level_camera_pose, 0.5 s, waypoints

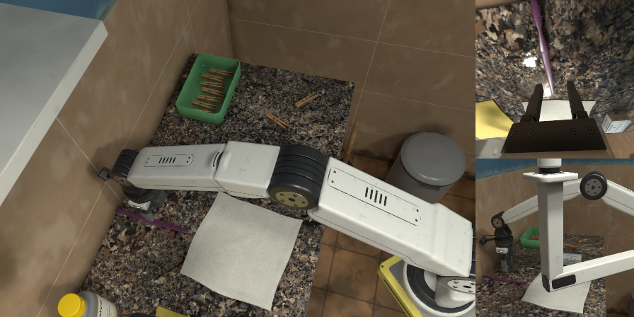R -252 855 371, 0 100 0, 29 0 96, 38. Camera 1834, -6 86 50, 100 7 0
R437714343500600500529500596038

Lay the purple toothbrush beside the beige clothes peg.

R432721341500600500529500596038
